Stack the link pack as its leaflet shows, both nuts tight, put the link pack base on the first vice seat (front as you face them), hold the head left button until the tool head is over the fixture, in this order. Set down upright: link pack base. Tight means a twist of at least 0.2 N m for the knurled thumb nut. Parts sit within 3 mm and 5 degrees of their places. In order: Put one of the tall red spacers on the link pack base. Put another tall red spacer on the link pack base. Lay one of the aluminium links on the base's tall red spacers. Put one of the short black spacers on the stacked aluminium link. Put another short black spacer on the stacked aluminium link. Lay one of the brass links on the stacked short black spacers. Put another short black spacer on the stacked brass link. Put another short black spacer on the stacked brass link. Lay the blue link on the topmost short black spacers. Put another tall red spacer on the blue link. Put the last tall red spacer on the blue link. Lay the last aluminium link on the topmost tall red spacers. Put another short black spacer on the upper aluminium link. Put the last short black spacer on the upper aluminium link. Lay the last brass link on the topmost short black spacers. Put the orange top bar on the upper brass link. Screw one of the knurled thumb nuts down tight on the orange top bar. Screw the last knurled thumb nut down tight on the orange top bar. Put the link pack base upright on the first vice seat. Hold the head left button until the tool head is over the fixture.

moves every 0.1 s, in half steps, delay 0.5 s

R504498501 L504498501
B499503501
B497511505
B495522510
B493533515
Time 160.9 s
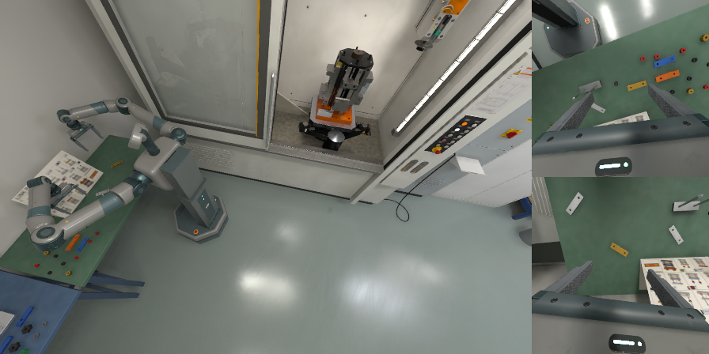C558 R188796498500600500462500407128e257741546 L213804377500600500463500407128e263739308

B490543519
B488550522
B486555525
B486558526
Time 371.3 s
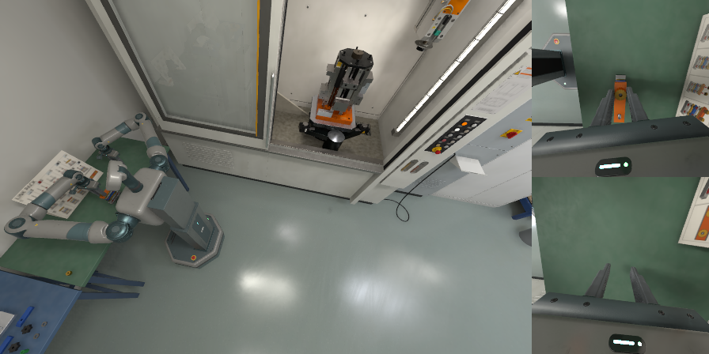C558 R212847486500600500402500520046e280767536 L217834409500600500400500504043e207757325

hold
L500494498500460500500
L503488496500420500500
L503482496500388500500e505476503
L503482496500374500500e507470505
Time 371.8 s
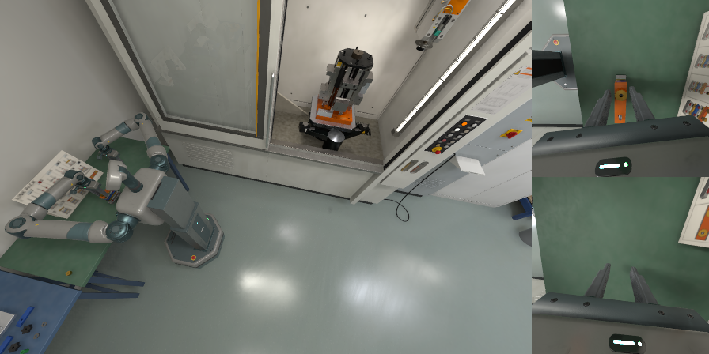C558 R212847486500600500402500520046e280767536 L217834409500600500400500504043e207757325

L502482498500370500500e507468504
L502482498500368500500e507468504
L500482498500368500500e508468502
L500482498500368500500e510466502
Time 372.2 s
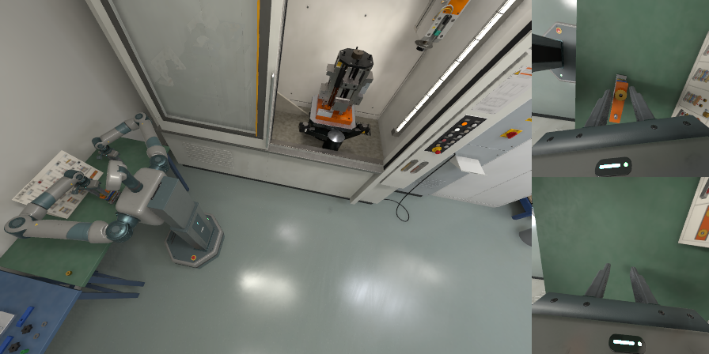C558 R212847486500600500402500520046e280767536 L217833408500600500404500472043e207755325

L502480498502370500500e510466502
L502480498502370500500e512464502
L502480498500370500500e512462502
L502482498500368498500e513462505
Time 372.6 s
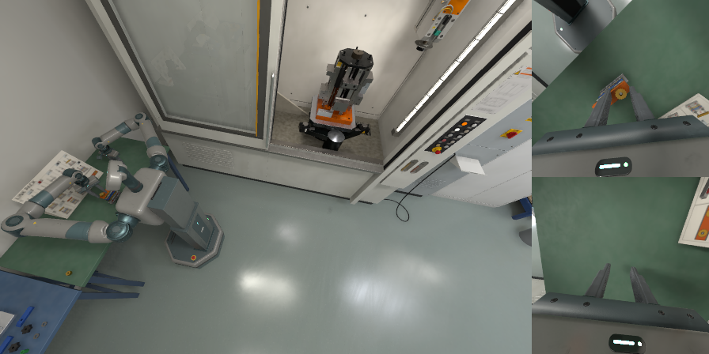C558 R212847486500600500402500520046e280767536 L217831408500600500446500416043e209749325

L500482498500368500500
L502482498500374500500
L503486496500408500500
hold
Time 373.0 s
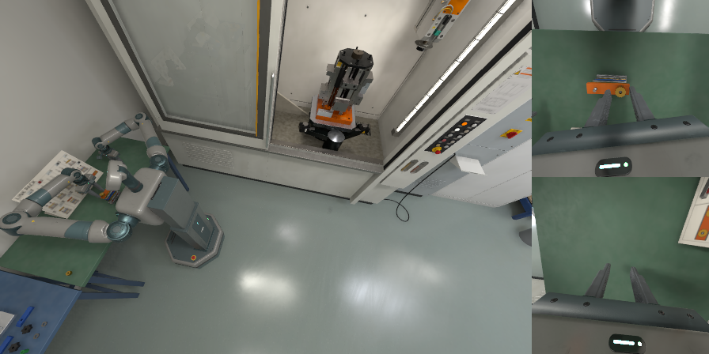C558 R212847486500600500402500520046e280767536 L217828409500600500515500401043e211743325

hold
hold
hold
hold
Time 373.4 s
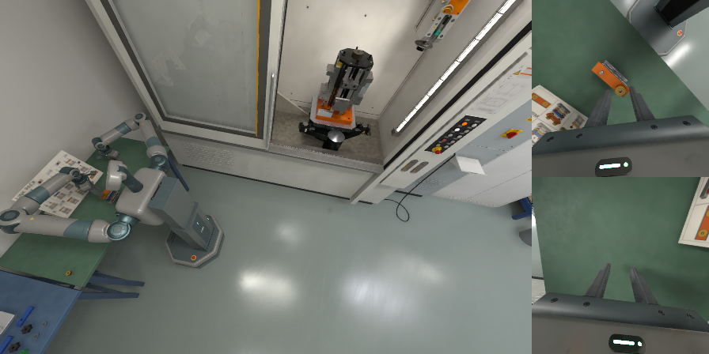C558 R212847486500600500402500520046e280767536 L217825409500600500573500432043e213737326

L498506467500496500500
L493514433500494500500
L488522396502490500500e503510405
L484526373502488500500e507512381
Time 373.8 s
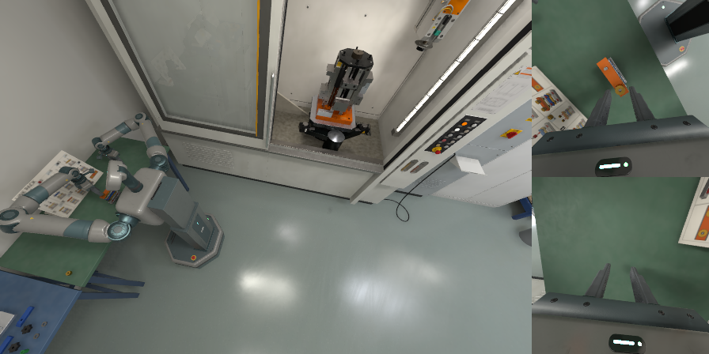C558 R212847486500600500402500520046e280767536 L217825409500600500579500439043e213736326

L485528360500486500500e514514368
L484532354500486500500e519524363
L484532352498484500500e525530362
L484534352498484500500e532534358
L485534350498484500500e540538361
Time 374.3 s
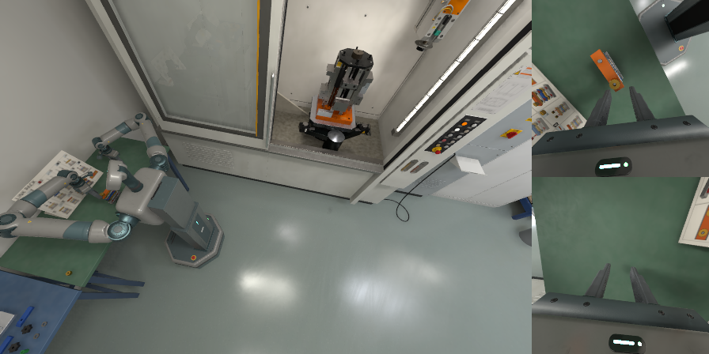C558 R212847486500600500402500520046e280767536 L216827398500600500581500442043e214737313

L485534350500486500500e549538363
L485532350500486500500e559538367
L483532350498486500500
L482532352498484500500
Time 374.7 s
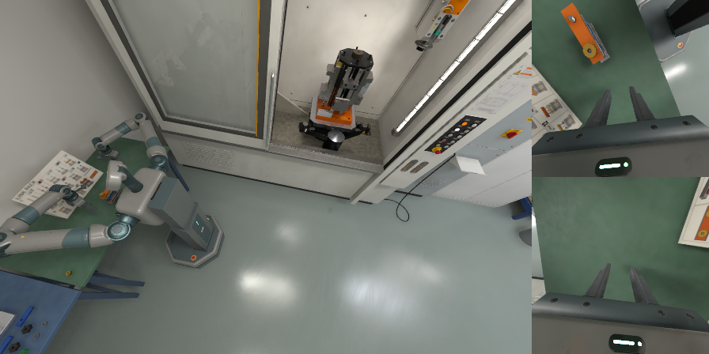C558 R212847486500600500402500520046e280767536 L213832376500600501586500449043e218741291

L484534352498484500500
L484534352498484500500e581548390
L485534350498484500500e586548397
L482532352498484502500e588546405
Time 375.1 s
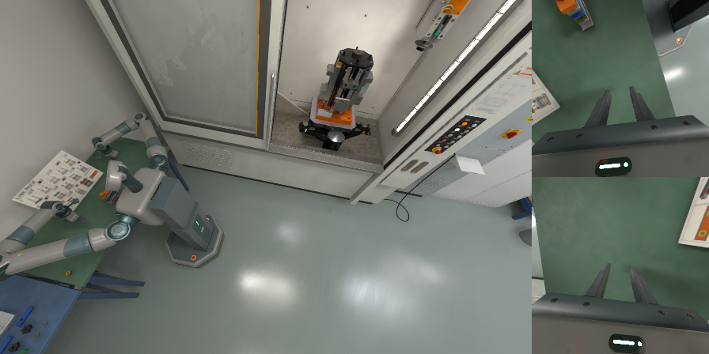C558 R212847486500600500402500520046e280767536 L210838352500600501590500456043e227747269

L482532354500486502500e591562410
L484532352498486502500e592566418
L484532352498486500500
L484532354498484500500
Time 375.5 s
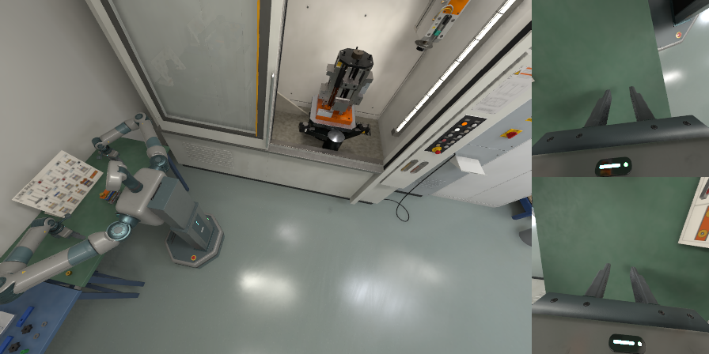C558 R212847486500600500402500520046e280767536 L207843329500600501593500464043e240755250

L484530362498486500500
L487526381498488502500
L490520404498490502500
L496512438
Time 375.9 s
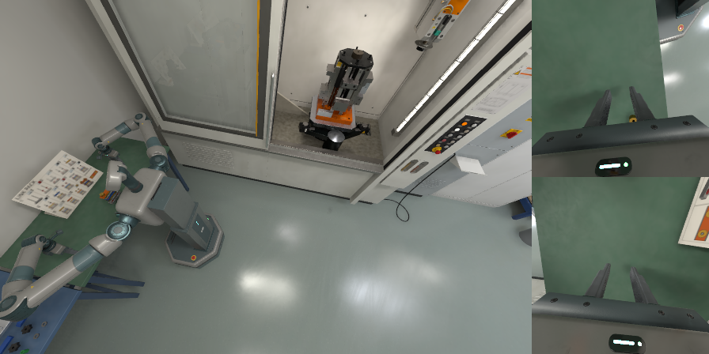C558 R212847486500600500402500520046e280767536 L205849305500600501596500471043e256765236

hold
hold
hold
hold
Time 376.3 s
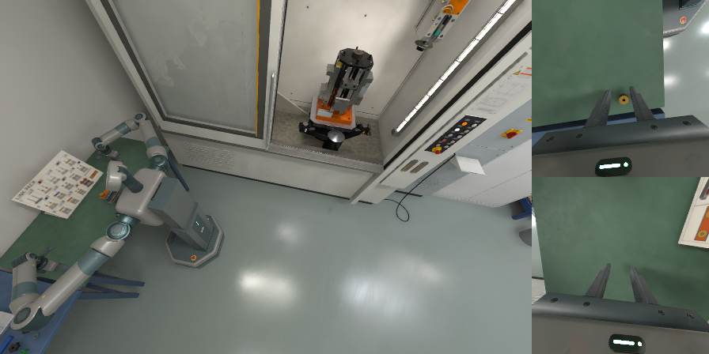C558 R212846486500600500402500520046e280767536 L202854284500600501598500479043e267771229

L502498500
hold
L502498502
L501498504
